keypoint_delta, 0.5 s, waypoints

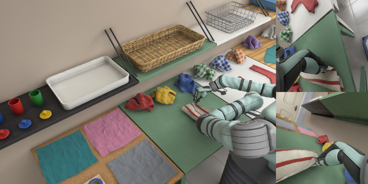R 303 974 1052, -41 86 -30, -91 -35 22, 0, tips 12 32 106, 16 43 106, 3 40 105. L 444 982 873, -50 79 -35, -4 -43 -90, 0, tips 12 -37 105, 19 -42 106, 4 -37 104. Base. Camera 1028, -3 65 76, 100 4 0

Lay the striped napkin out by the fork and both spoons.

R516515512t502518494i500489496m500496498 L517514512500500499500500499t503479490i496517492m500504498 B500500500
